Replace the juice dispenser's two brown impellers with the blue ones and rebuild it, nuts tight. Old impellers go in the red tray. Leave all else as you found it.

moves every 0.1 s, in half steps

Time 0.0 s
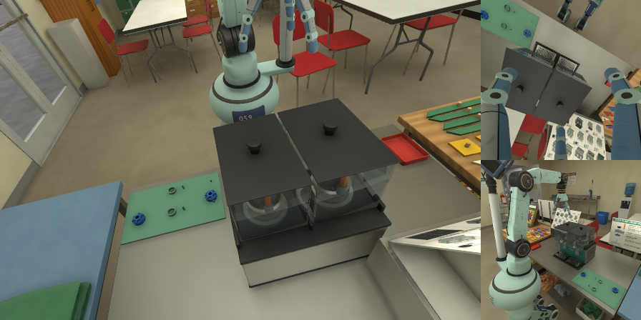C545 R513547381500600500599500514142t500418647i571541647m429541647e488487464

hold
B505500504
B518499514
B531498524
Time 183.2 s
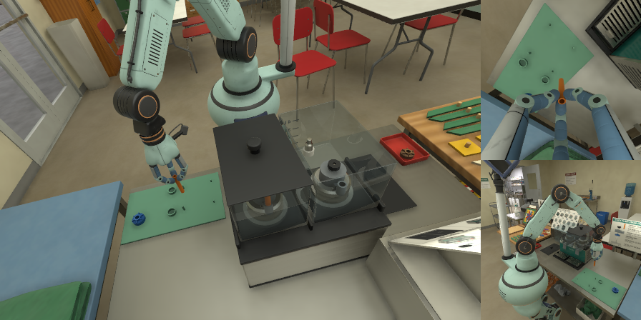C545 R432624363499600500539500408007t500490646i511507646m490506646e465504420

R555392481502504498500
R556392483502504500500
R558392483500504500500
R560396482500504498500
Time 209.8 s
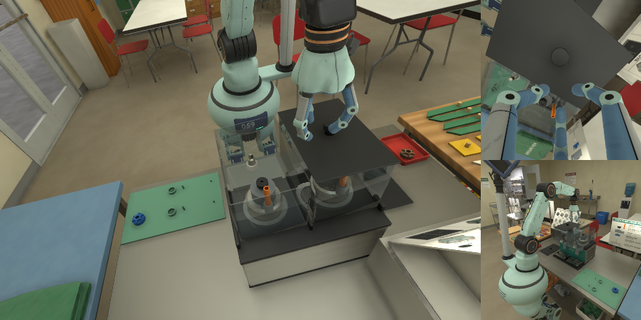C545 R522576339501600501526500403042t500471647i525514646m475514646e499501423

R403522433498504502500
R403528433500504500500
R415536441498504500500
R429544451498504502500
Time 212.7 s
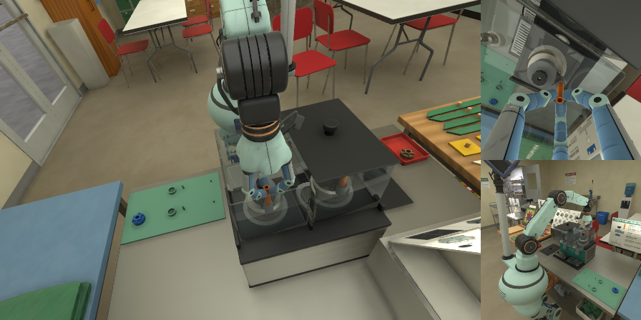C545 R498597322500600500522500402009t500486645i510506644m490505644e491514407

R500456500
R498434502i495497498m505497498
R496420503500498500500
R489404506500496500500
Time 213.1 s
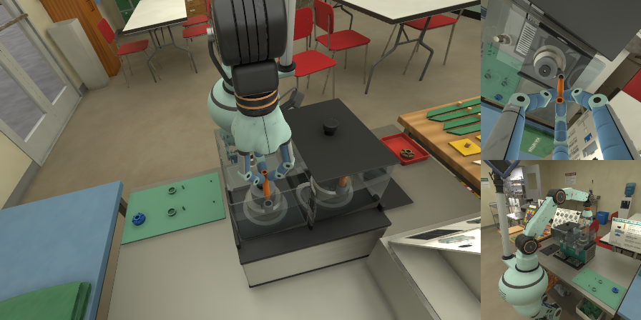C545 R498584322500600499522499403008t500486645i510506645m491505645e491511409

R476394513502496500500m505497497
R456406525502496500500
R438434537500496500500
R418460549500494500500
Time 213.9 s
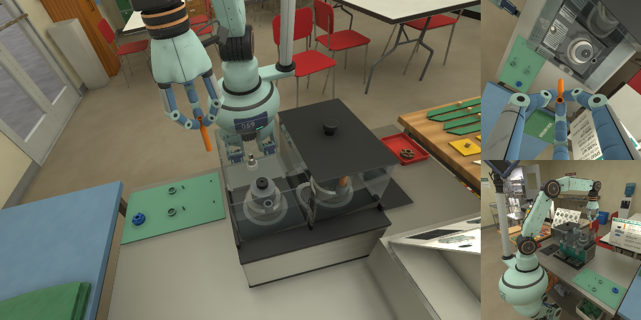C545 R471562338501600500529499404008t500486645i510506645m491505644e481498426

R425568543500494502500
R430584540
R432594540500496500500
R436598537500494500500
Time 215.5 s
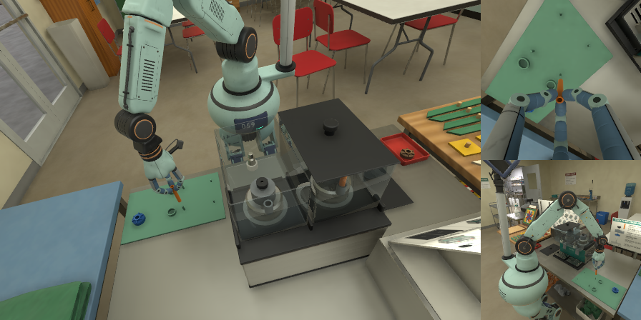C545 R422643366501600500541500409008t500486645i510505645m491505644e455514412

R500508500
hold
hold
R500510500
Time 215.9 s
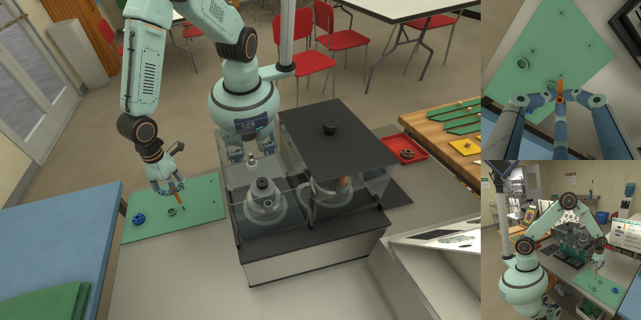C545 R422645366501600500541500409008t500486645i510505645m491505644e455515412

R500520500
R500520500
R500516500
R500510500
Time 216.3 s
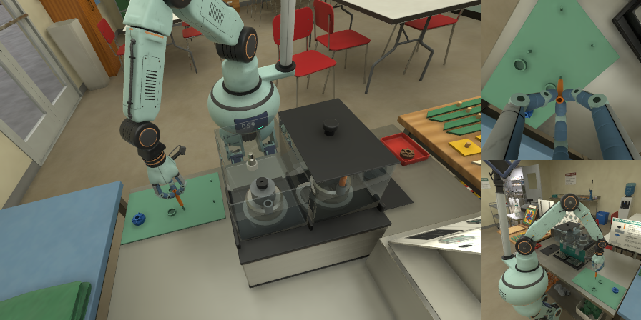C545 R422649366501600500541500409008t500486645i510505645m491505644e454517410

hold
Ri494497497m504497498
hold
hold
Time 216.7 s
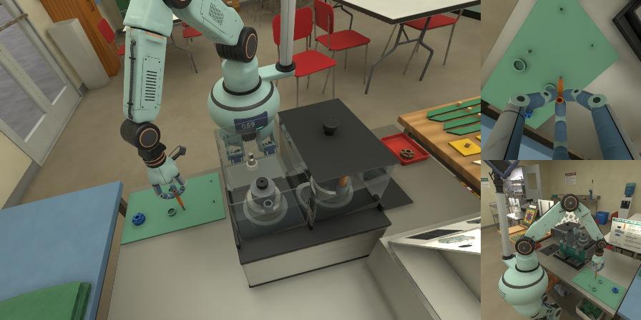C545 R422649366501600500541500409008t500486645i510505645m490505645e454517410

hold
R502502500
R502506500
R500508500
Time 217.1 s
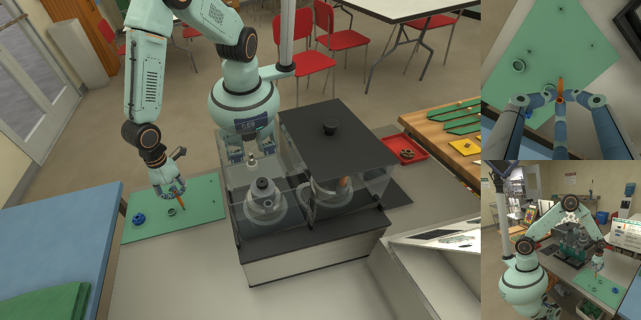C545 R422650366500600500541500409008t500486645i510505645m490505645e454518409

R500510500
R500510500
R500500500
hold
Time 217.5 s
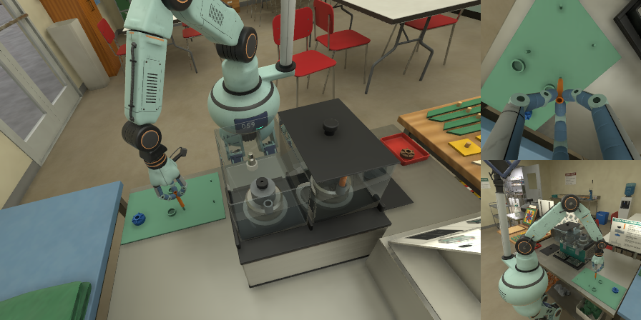C545 R422650366500600500541500409008t500486645i509505644m490505645e453518409

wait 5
R500502500
hold
R500504500
hold
hold
R500504500i496496497
hold
R500500500
R500500498
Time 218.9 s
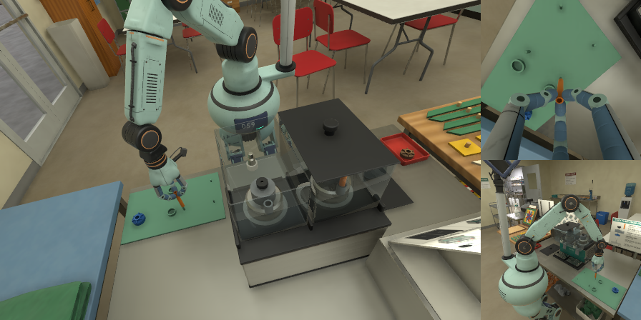C545 R422650366500600500541500409008t500486645i510505644m490505644e453518409

hold
R498498502
R499500504
R500502502
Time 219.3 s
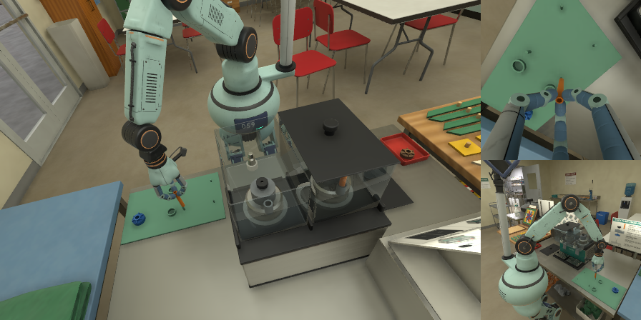C545 R422650367501600500541500409008t500486645i510505644m490505645e453518409

R502504500
hold
R500504500
hold
R500502498
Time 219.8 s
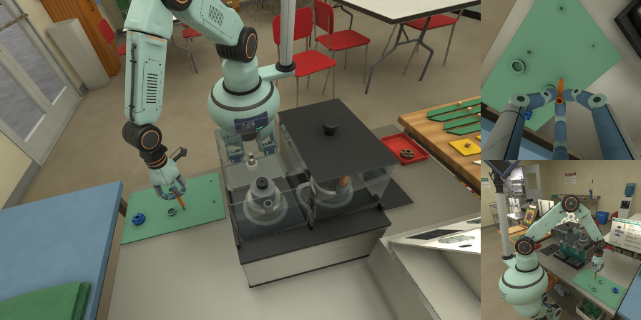C545 R422651367500600500541500409008t500486645i510505644m490505644e453518409

R502500500
hold
R500504502
hold
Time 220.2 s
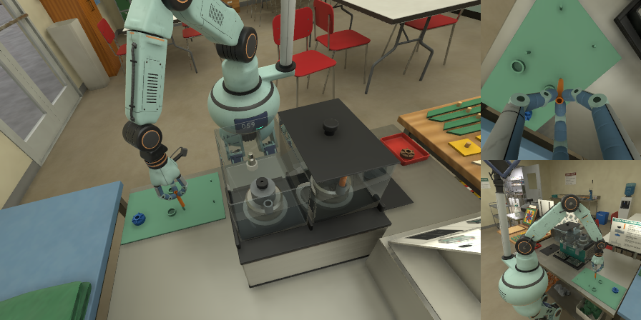C545 R422651367500600500541500409008t500486645i510505644m490505644e453518409

R500504500
hold
R500502498
R501502496t500505498i495498498
hold
R500504500
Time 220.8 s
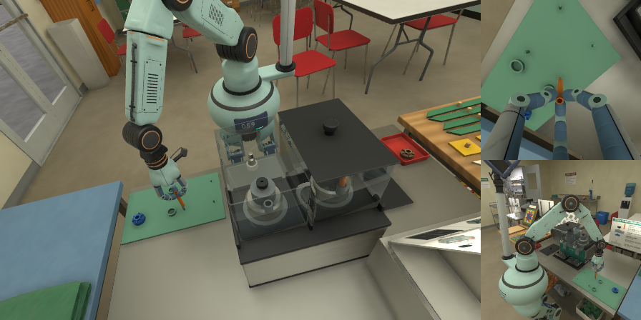C545 R423651366500600500541500409008t500486645i510505644m490505644e454518409

hold
R500506500
hold
R498502498
hold
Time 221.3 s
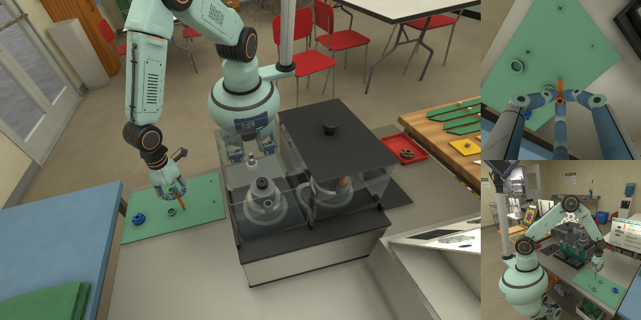C545 R422651366500600500541500409008t500486645i510506644m490505644e454518409

hold
R500504500
R500506500
hold
R498504498
R496502499
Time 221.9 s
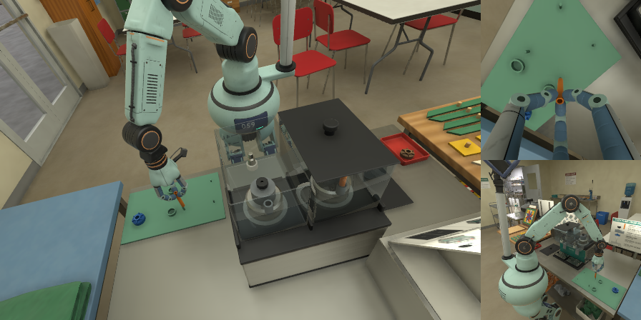C545 R422651366500600500541500409008t500486645i510506644m490505644e453519409

R498502500t500504498i496496497m505498497
hold
R500504500
R500506500
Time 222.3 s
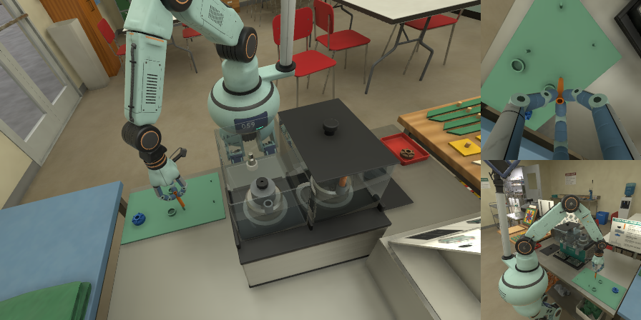C545 R422651366500600500541500409008t500486645i510505644m491505644e453519409

hold
R498502500
hold
R500502500
R500504500i495497498
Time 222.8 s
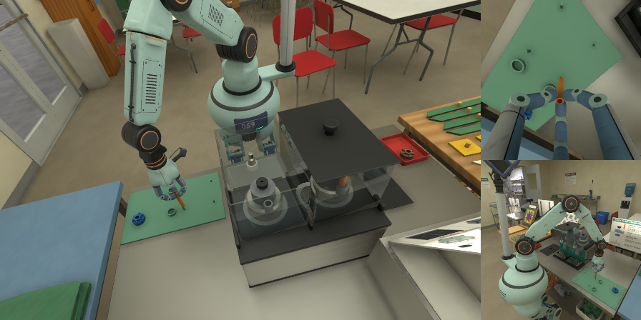C545 R422651366500600500541500409008t500486645i510505644m491505644e453519409

hold
R500506500
hold
R498502502
R500502502
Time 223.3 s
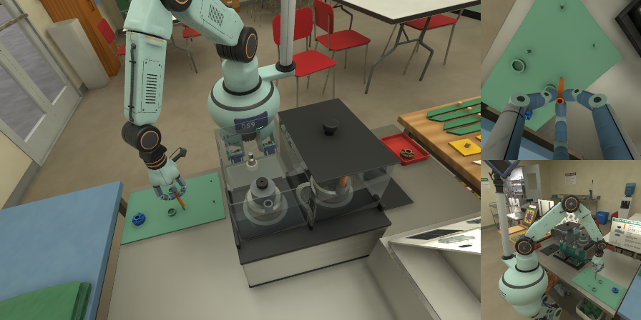C545 R422651367500600500541500409008t500486645i510505644m491505644e453519409

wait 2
R500504500
R500506500
hold
R500502502
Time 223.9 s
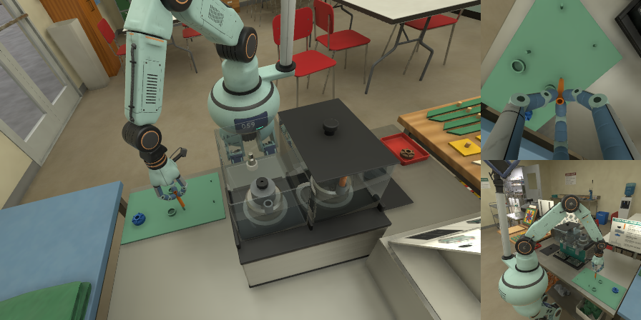C545 R422651367500600500541500409008t500486645i510505644m491505644e453519409

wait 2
R500504500
R500506500
hold
R502504500
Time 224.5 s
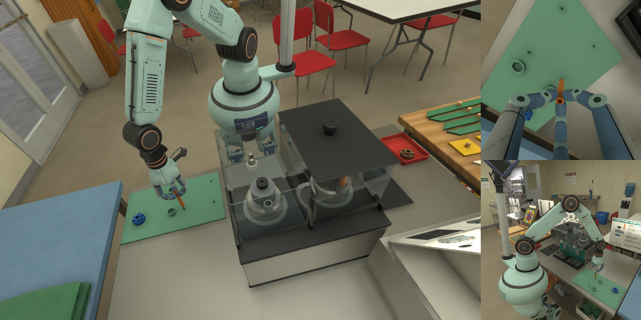C545 R422651367500600500541500409008t500486645i510505644m491505644e453518409

R502502500i494498498m504497499
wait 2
R500506500
hold
R500504500
R502500500
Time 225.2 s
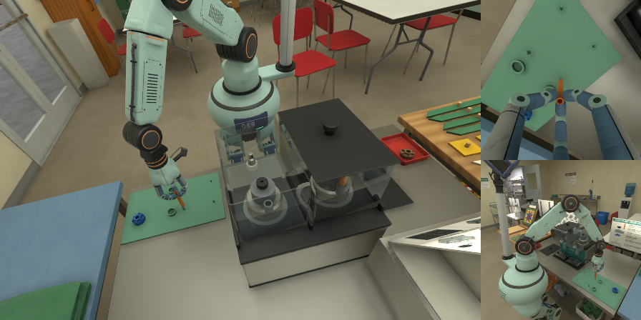C545 R422651367500600500541500409008t500486645i509506644m490505645e453518409

R504500499
R502502498
R501500496i495496497m505497497
R500500498
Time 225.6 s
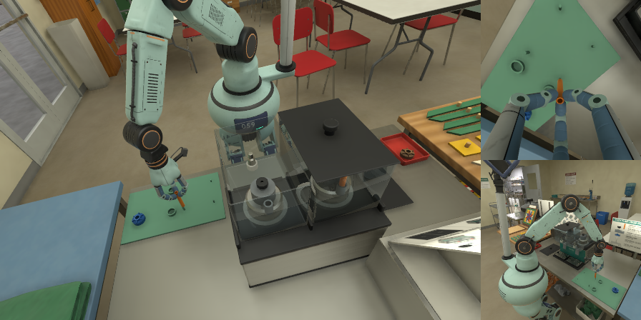C545 R423651366501600500541500409008t500486645i510506645m490505645e454518409

hold
R498504500
hold
hold
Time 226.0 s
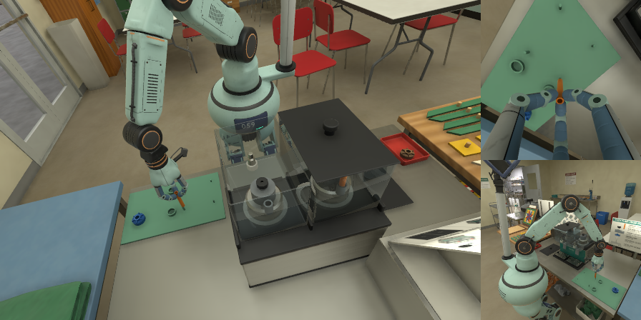C545 R423651366500600500541500409008t500486645i510506645m491505644e454518409

R502504500
R502502500
R499500496
hold
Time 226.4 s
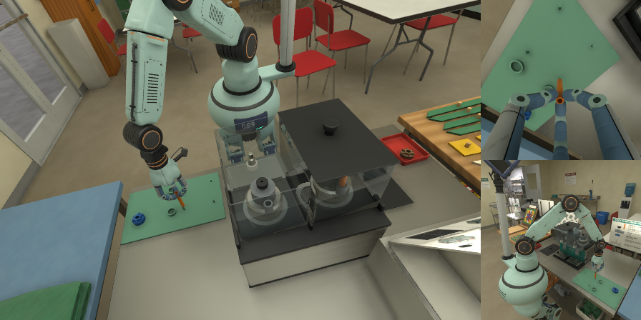C545 R423651366500600500541500409008t500486645i510506645m491505644e454518409

R498500498
R498498498
R498500500
R498504500
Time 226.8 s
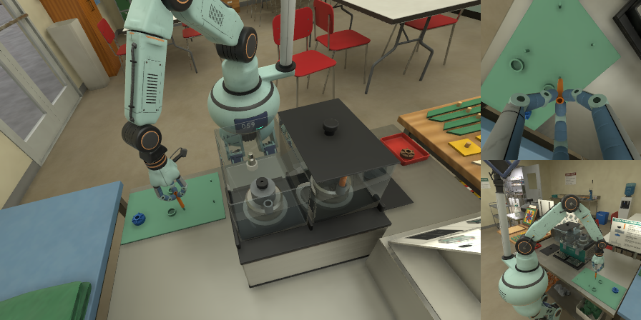C545 R422651366501600500541500409008t500486645i510506645m490505644e454518409

R500504500
R500504500
R502504500
hold
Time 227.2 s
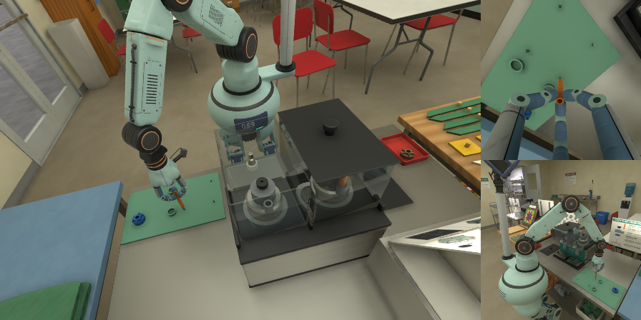C545 R422651366500600500541500409008t500486645i510506644m491505644e453519409

R498500500
R496500499
hold
R498500502
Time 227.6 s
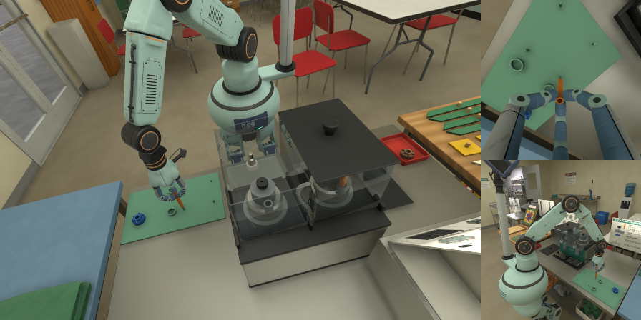C545 R422651366501600500541500409008t500486645i510506644m490505644e453519409

R498498502
R500500498
R502504498
hold
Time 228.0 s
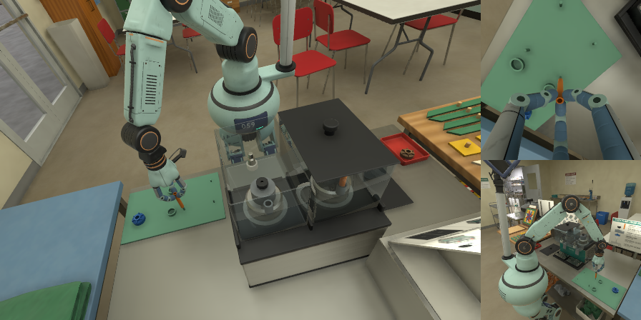C545 R422651366501600500541500409008t500486645i510506644m490505644e453519409

R500504500
R500504500
R500506500
hold
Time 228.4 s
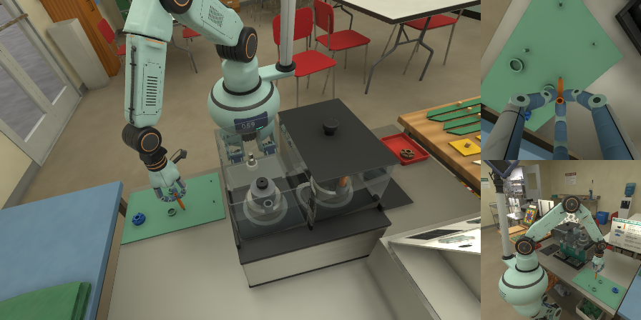C545 R422652366501600500541500409008t500486645i510506644m490505644e453520408

R500504500
R500504500
R500504500
R500504498
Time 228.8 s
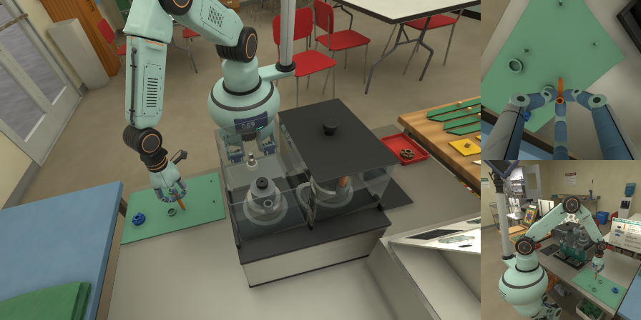C545 R422653366501600500541500409008t500486645i510506644m490505644e453520408

R500506500
R500506500
R500504500
R500504500
